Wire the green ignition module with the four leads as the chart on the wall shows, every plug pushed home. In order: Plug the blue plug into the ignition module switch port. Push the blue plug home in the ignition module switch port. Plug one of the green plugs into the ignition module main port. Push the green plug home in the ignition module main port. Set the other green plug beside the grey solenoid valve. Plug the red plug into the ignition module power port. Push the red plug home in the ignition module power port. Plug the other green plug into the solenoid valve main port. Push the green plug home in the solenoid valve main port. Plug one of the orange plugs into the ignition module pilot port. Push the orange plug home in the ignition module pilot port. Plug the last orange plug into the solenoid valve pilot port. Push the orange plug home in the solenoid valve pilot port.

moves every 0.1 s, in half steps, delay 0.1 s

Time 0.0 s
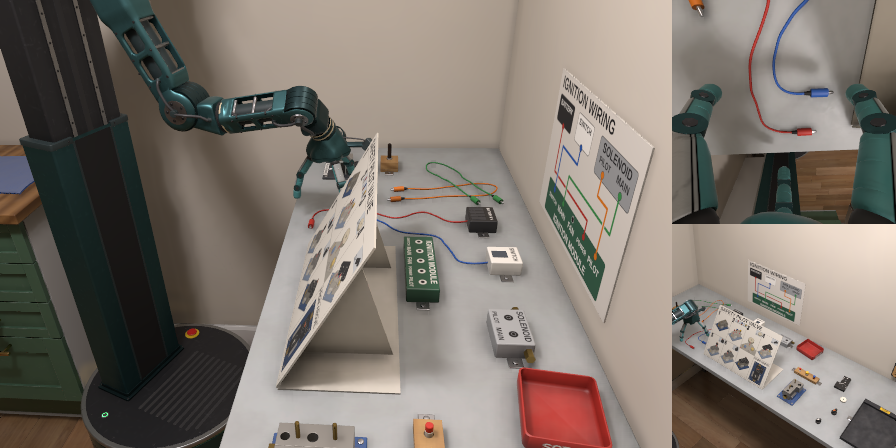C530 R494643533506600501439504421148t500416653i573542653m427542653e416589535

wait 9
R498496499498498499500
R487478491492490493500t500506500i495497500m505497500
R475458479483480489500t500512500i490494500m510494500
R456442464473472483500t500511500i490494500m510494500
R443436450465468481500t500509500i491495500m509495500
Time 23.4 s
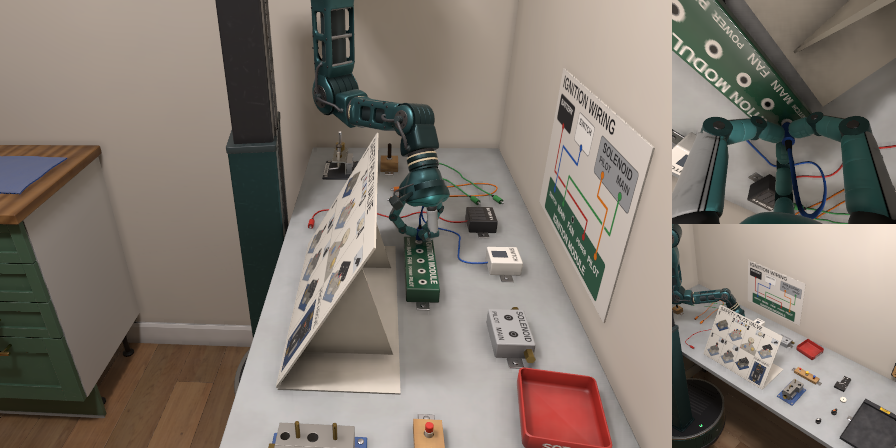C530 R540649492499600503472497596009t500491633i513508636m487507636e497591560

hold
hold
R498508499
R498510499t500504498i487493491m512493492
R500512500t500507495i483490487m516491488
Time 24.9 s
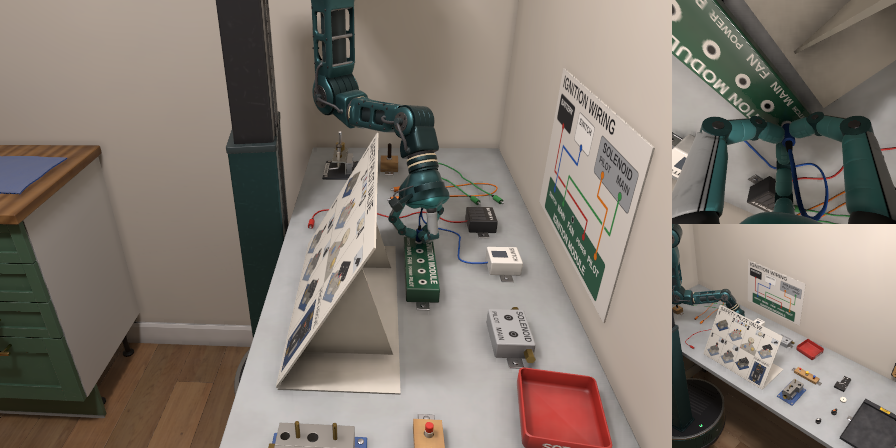C530 R540650492499600503472497596011t500491632i514508636m487508636e497591560

R497498505
R499496506
R500494504t500498500
Ri499500500
R499498502
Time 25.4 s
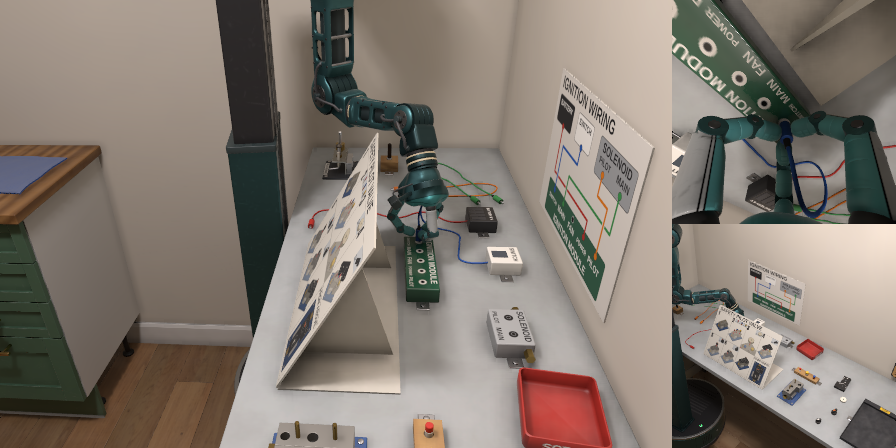C530 R540649493499600503472497596015t500487633i515509636m485509636e496591561

Rt500498501
Rt500497502
Rt500499503i498499500m502499500
Rt500502502i496498500m504498500
R499500502t500503501i496498500
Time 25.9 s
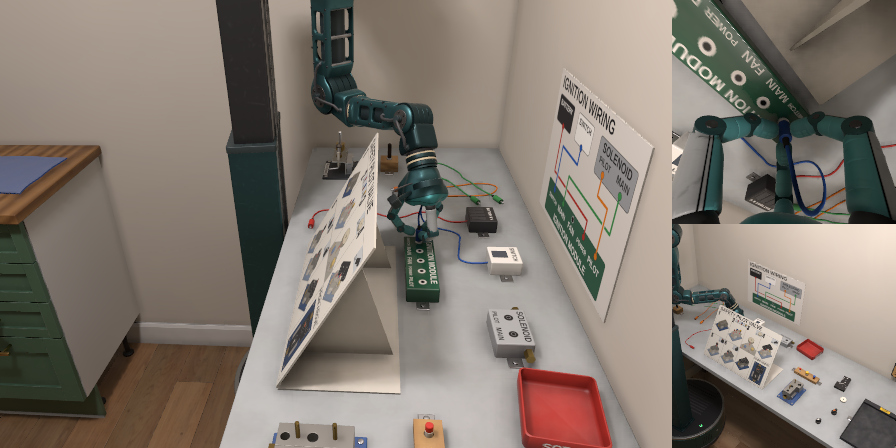C530 R540649493499600503472497596015t500485635i514508636m486508636e496591561

Rt500504501i496498500m504498500
Rt500502499i496498498m504498498
Rt500508493i488493490m512493490
R500504500t500513488i481489482m519489482
R501504498t500513489
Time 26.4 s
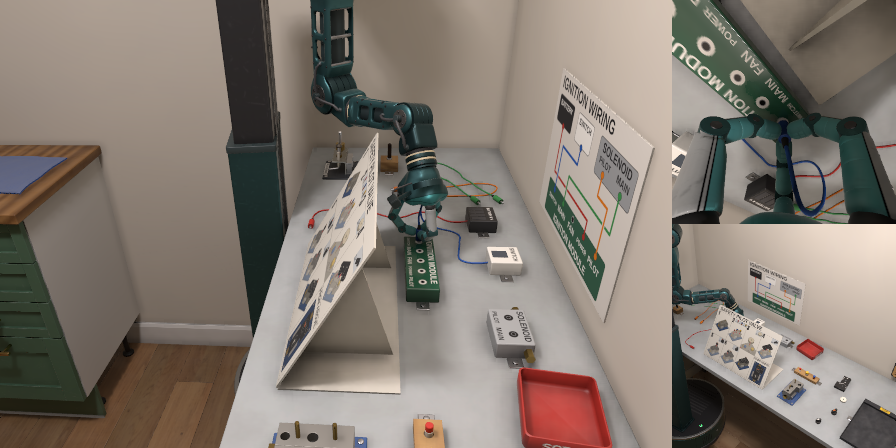C530 R540649494499600503472497596009t500488635i511506636m489506636e496591562

R501504498t500510493i486492489m514492489
R501508498t500511492i484491487m516491487
R500512500t500513490i482490484m518490484
R500516500t500514489i480489482m520489482
R500522500
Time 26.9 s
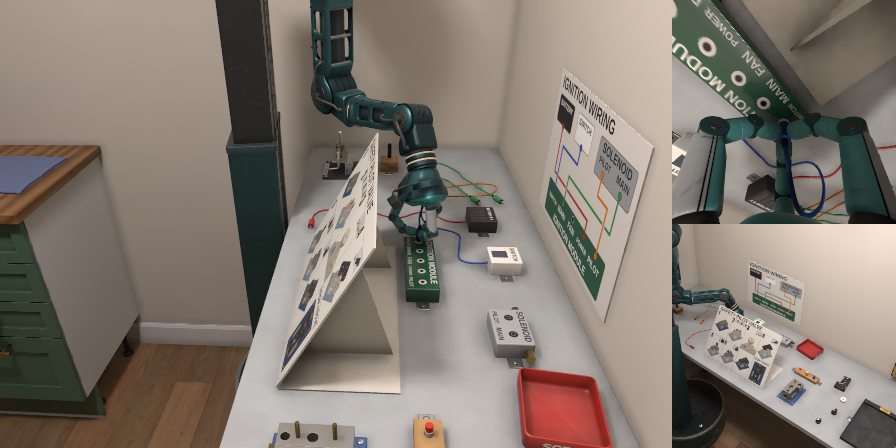C530 R540649493499600503472497596009t500488635i511506635m489507635e496591561

R500522500
R500516500
hold
hold
R500510500
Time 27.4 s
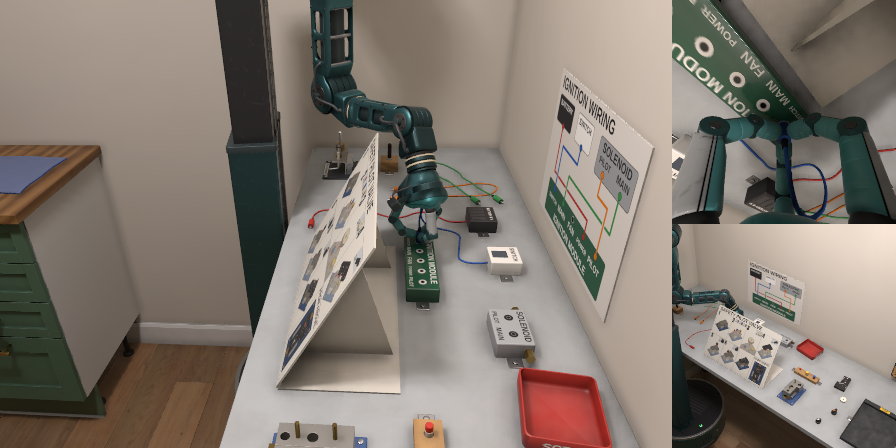C530 R540651493499600503472497596009t500488635i511507635m489507635e496591561

R498504499
R498502499
R498498499
hold
Rt500513490i482489484m518489484
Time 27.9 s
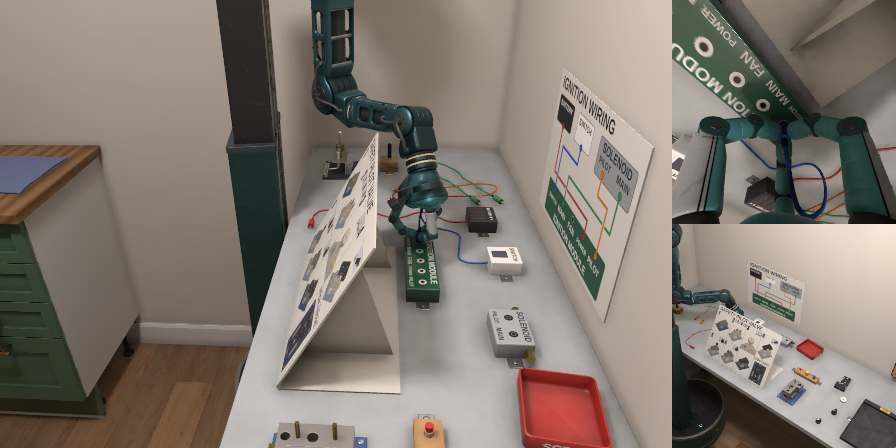C530 R540650493499600503472496596009t500488635i511506636m489507635e496591561

Rt500510492i485491487m515491487
Rt500512491i483490485m517490485
Rt500510493i486492489m514492489
R498502499t500503498i495497497m505497497
R498504499t500499500i500500501m500500501
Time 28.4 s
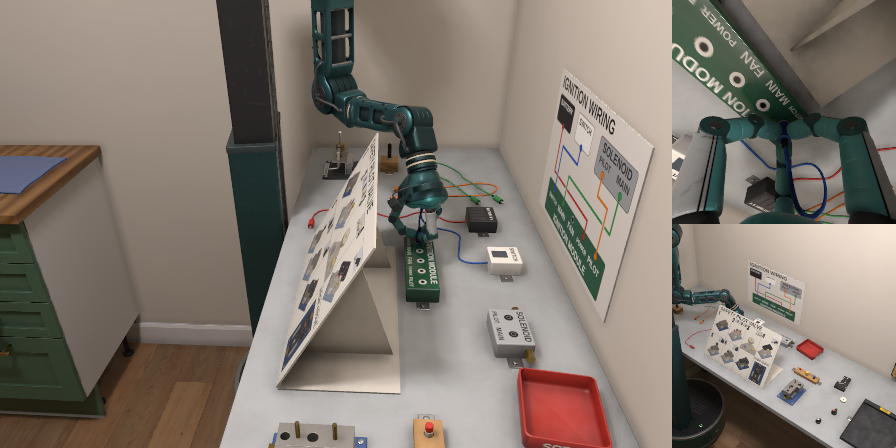C530 R540650493499600503472497596009t500488635i511506636m489507636e496591561

Rt500498500i501501500m499501500
R500502500t500498500i502501500m498501500
R500494500t500498500i502501500
R500480500t500494500i505503500m495503500
R500460500i505503500m495503500
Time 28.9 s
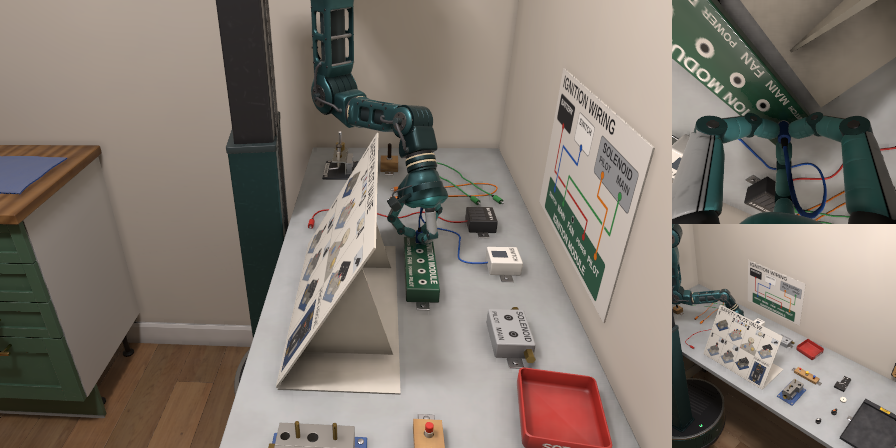C530 R539650493499600503472497596014t500485635i513507636m486508636e496591561

R499442502t500495500
R500424500t500498501
R502416501
R502442501
R500478500
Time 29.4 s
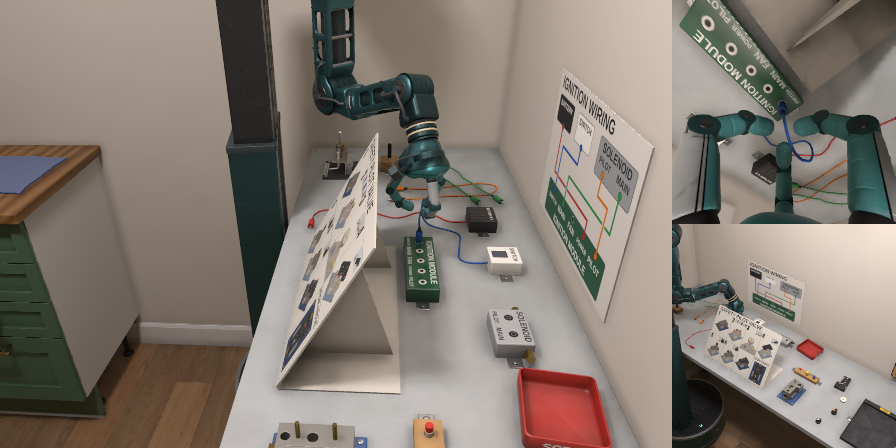C530 R539632493499600502472497596025t500479636i518510636m481511636e497591560

hold
hold
R522474519493498508500
R544450540487496516500
R560438560482498515500
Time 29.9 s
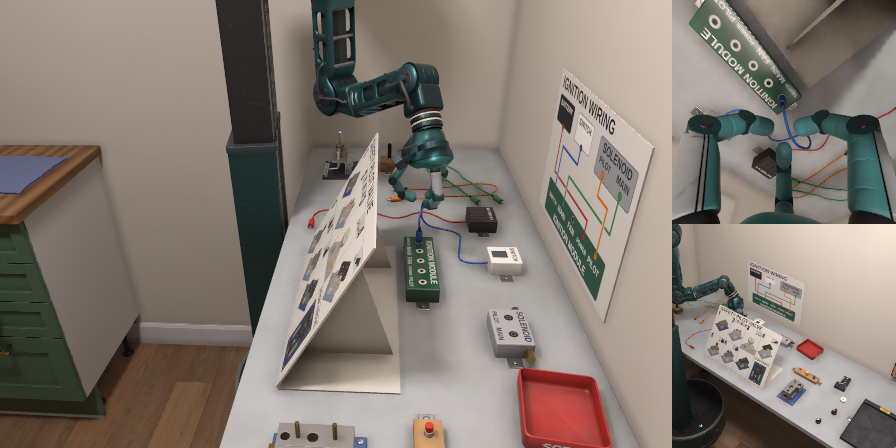C530 R542628496495600500471499596025t500479636i518510636m481511636e497591559

R564444574483502511500
R565456586484504505500
R561470593486506501500
R558486598486506497500
R555502599488504493500
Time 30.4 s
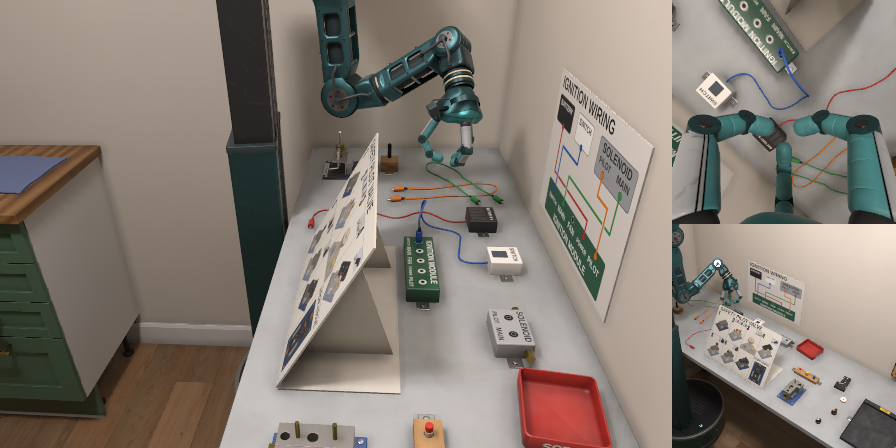C530 R558617516489598484473512596025t500479636i518510636m481511636e502591557

R552518601486502492500
R549528602484500491500
R545540602481496489500
R539550599480494487500
R533556593476490485500
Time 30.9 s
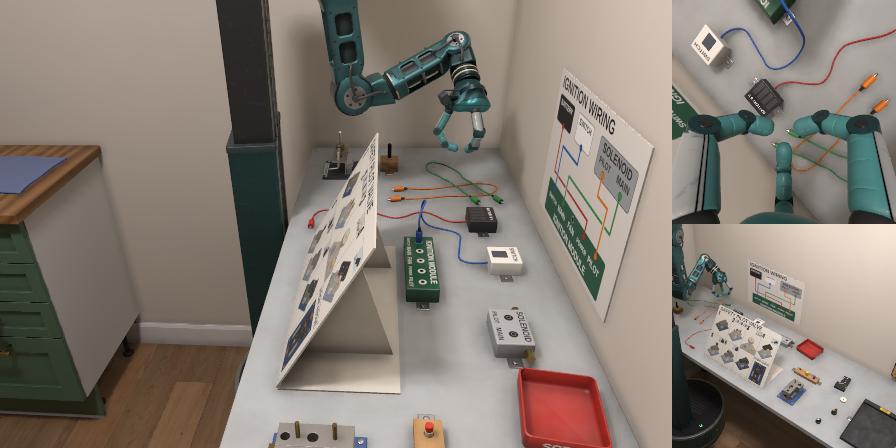C530 R570623541497595468474530592025t500479636i518510636m481511636e506591560

R529560584474488481500
R525564571473484478500
R522566555477484480500
R514566533483486486500
R508560514490490492500
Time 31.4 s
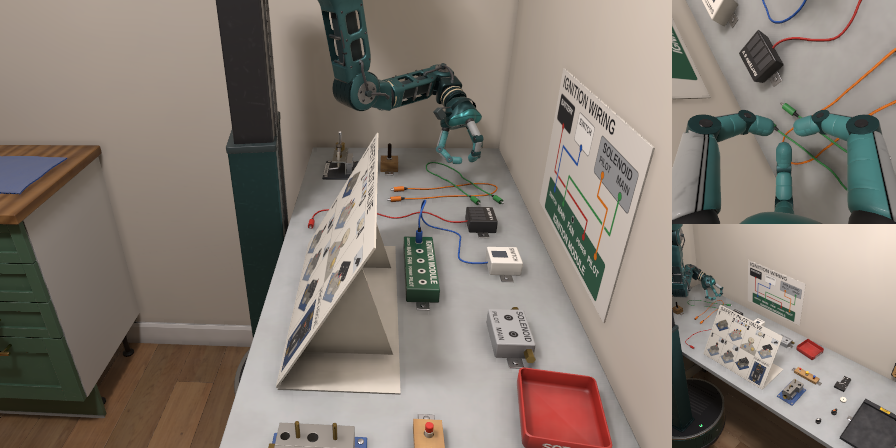C530 R578638559517584448471555579025t500479636i518510636m481511636e509591565

R505538503497494496500
R503514499
hold
R498500499
R499504497
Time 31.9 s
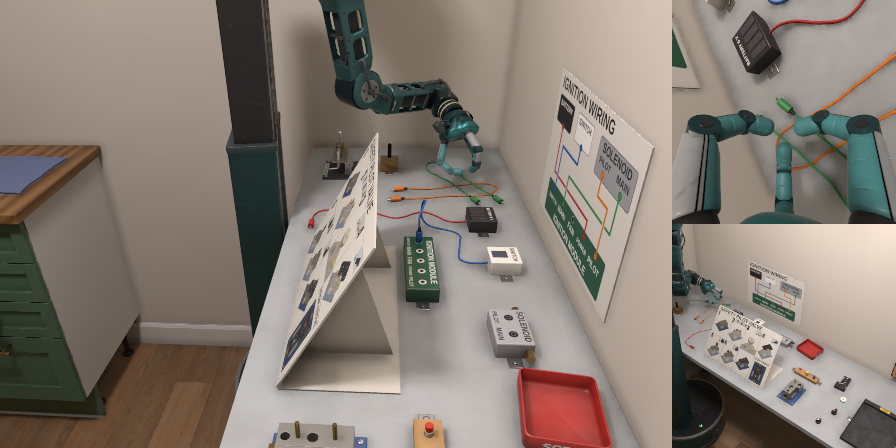C530 R579644560521582447470557576025t500479636i518510636m481511636e510590567

R506522485
R512542470500502500500
R515552465
R515550465
R511542472
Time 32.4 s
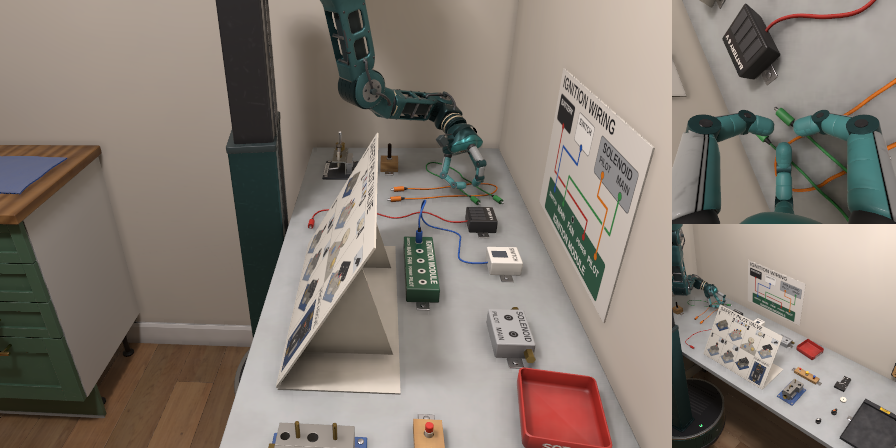C530 R581653554520582446471557577025t500479636i518510636m481511636e512590567

R507532479
R505520487
R503514490
hold
Rm499500502
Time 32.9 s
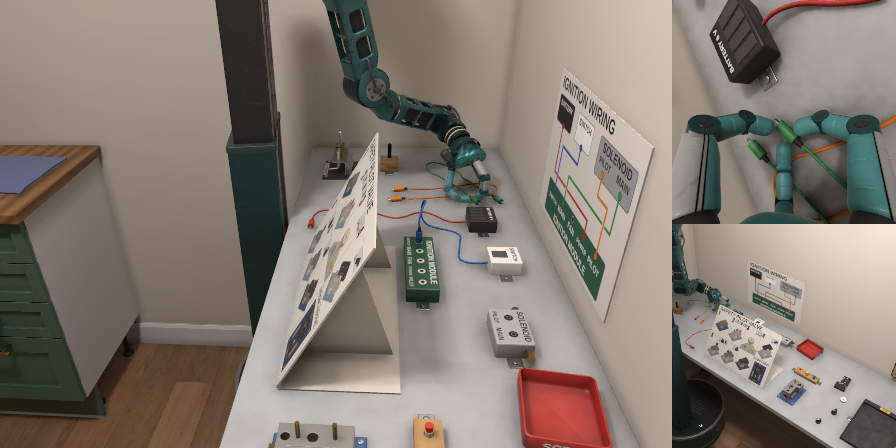C530 R583659550521582447471557577025t500479636i518510636m482510635e515589567

Ri501500501
hold
Rt500503500i499499501m501500502
R500508496t500505500i496498500m503498501
Rt500505500
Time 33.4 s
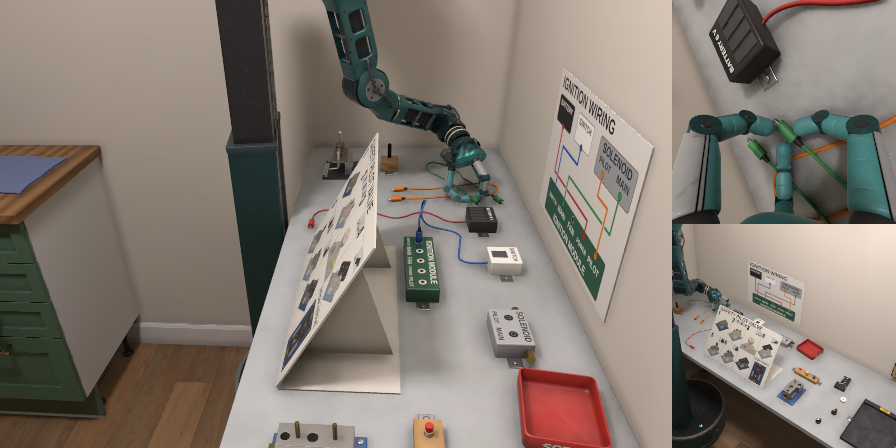C530 R583659550521582447471557577023t500481636i517510636m483510636e515589567

Rt500504500i496498500m504498500
R498506495t500504500i496498500m504498500
Rt500504500i496498500
Rt500504500i501500500m499500500
Rt500500499i498499499m501499500
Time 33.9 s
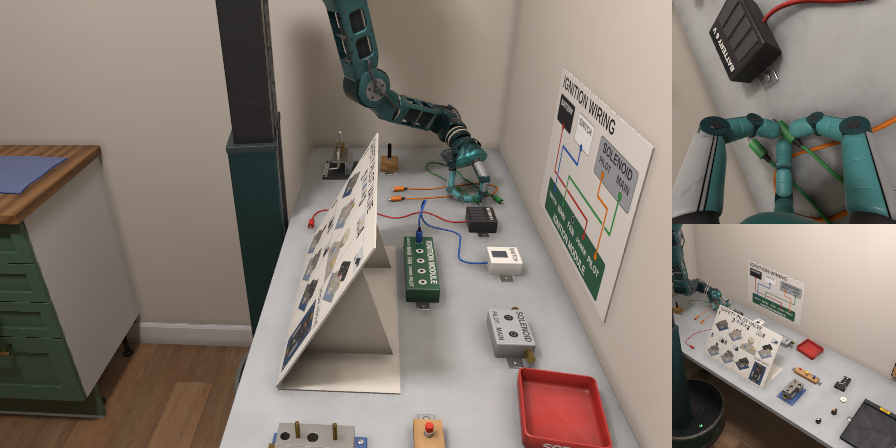C530 R583659550521582447471557577013t500487636i513508637m486508637e515589567

Rt500502499i495497497m504497498
Rt500502498m506497497
Rt500503498i494496496
Ri493496495m507496496
Rt500502499i492496495
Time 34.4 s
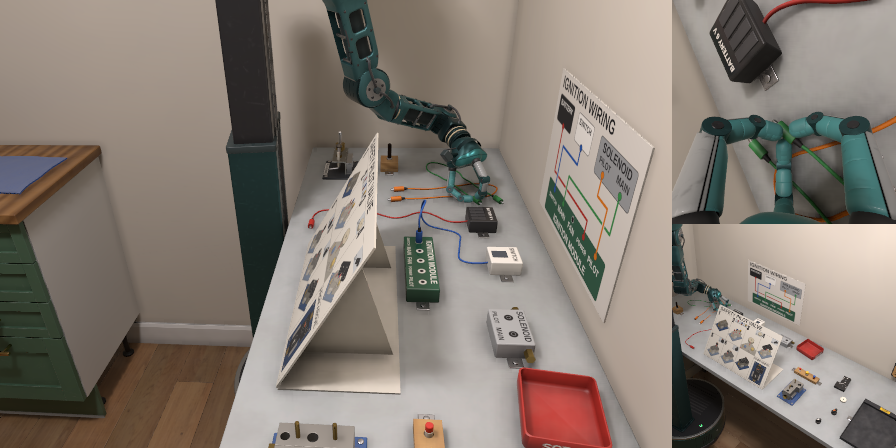C530 R583659550521582447471557577011t500490634i513508637m486508636e515589567

Rm508495495
hold
hold
hold
Ri492495494
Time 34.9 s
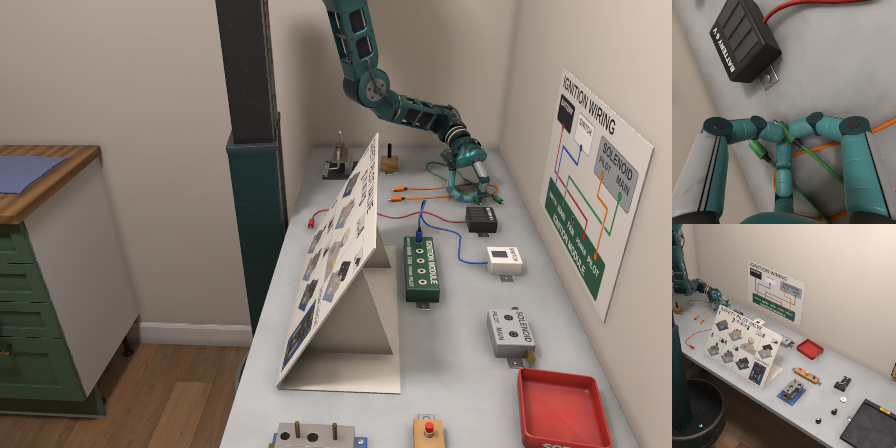C530 R583659550521582447471557577010t500491634i513508637m486508636e515589567

hold
R497502496
R497496496
R497484496
R497472496t500501500
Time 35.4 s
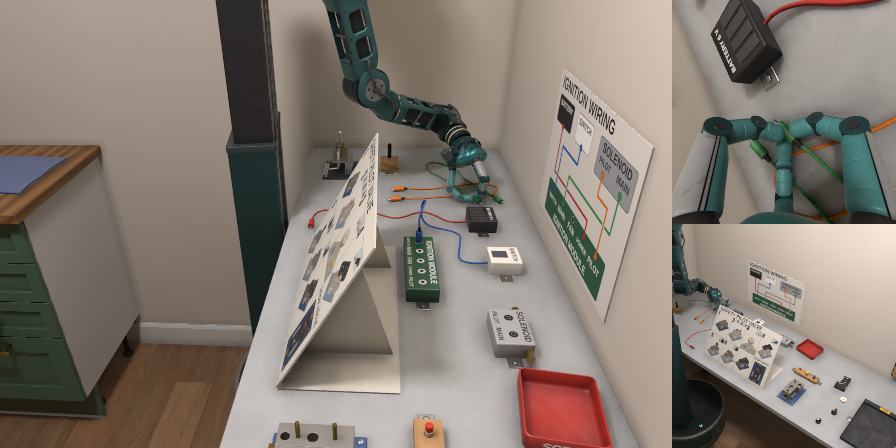C530 R583658550521582447471557577010t500491634i513508637m486508637e515589567

R500456500
R497444501
R499434502
R500432500
R501454498
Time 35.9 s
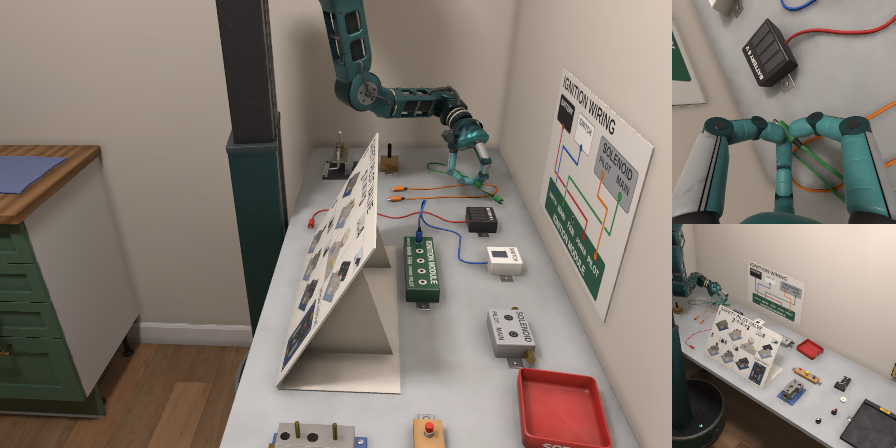C530 R583645550521582447471557577010t500492634i513508637m486508637e510590564

hold
hold
hold
hold
hold
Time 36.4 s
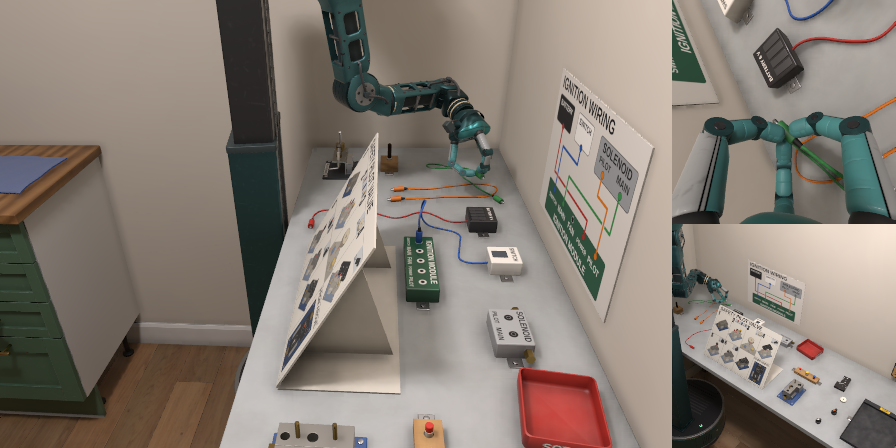C530 R583641549520582447471557577010t500492634i513508637m486508637e509591564

hold
hold
hold
hold
hold
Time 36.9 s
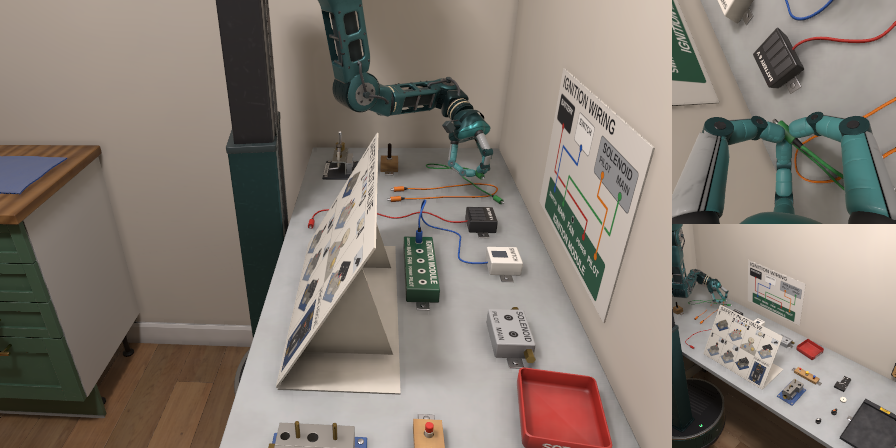C530 R583641549520582447471557577010t500492634i513508637m486508637e509591564

R496474482506510506500
R492448461512520511500
R484434446518526517500
R479432438521526520500
R474434435522524523500
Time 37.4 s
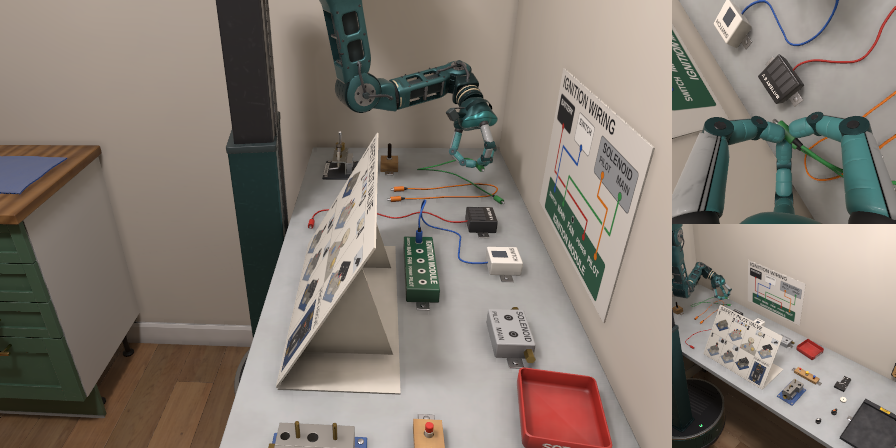C530 R580631542506588453477547585010t500492634i513508637m486508637e510591562

R470440434523520524500
R469450433524518527500
R469460428523514529500
R470472426523512529500
R471482425523508529500
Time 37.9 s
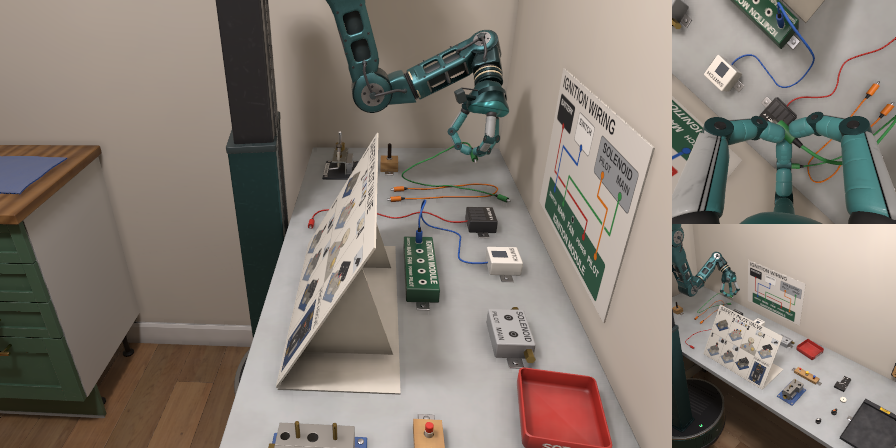C530 R572618524479594474484523596010t500492634i513508637m486508637e518589558

R470494426526506528500
R470502426529506527500
R467510427530506524500
R462516427532504520500
R456524430535502515500
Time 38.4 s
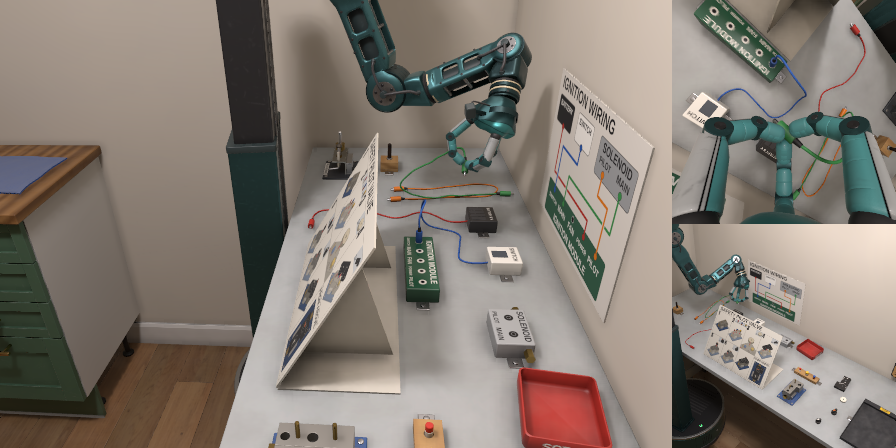C530 R563618506456590501488493599010t500492634i513508637m486508637e527586548

R451528435536502509500
R449532440536504501500
R446538445536504497500
R446542452537504491500
R447548460534506487500
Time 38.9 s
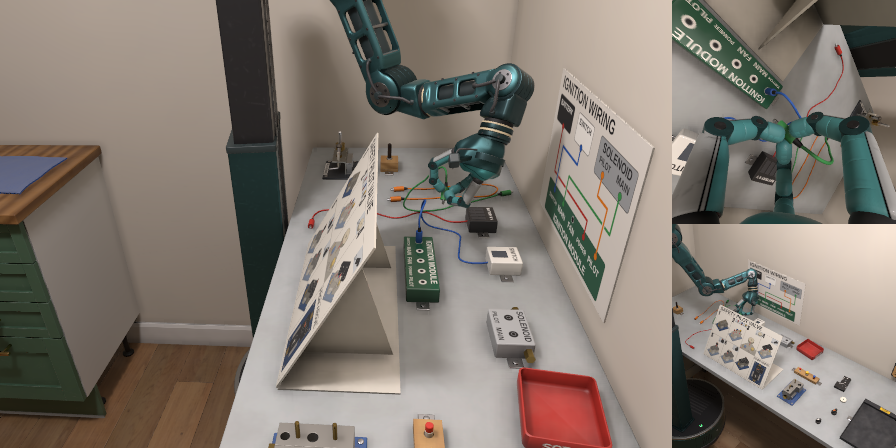C530 R550626491453583531491460591010t500492634i513508637m486508637e527583534

R453552470529508484500
R460554478523508483500
R472552489515506485500
R484544496508504490500
R496528500503502495500
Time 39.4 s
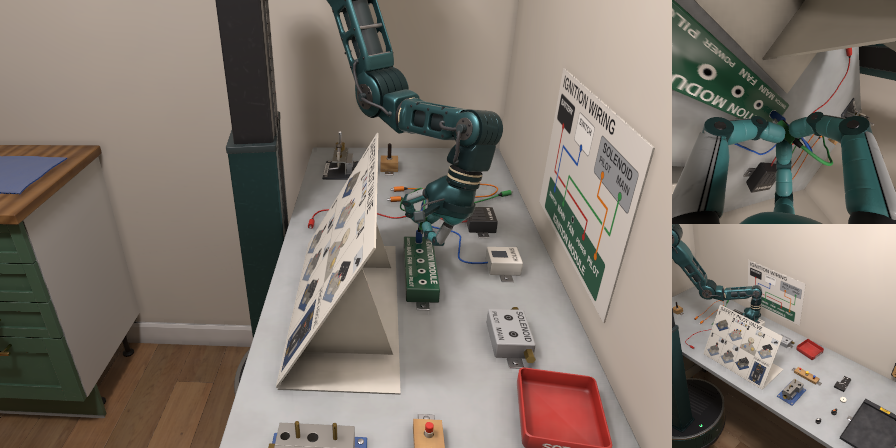C530 R540639486466578552490442581010t500492634i513508637m486508637e521581525

R500510500
hold
hold
R499514502i491495494m509495494
R499528502
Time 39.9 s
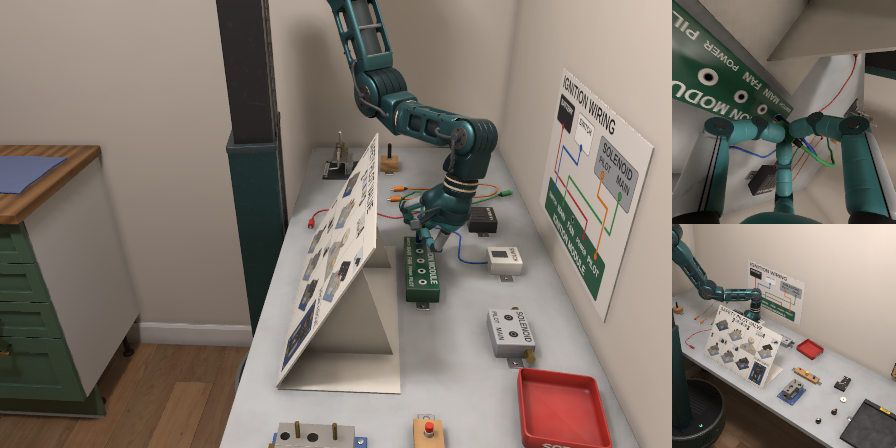C530 R540642486467579553490442581010t500492634i513508637m486508637e520582525

R499532502
R500526500
R500518500
R500512500
R500508500
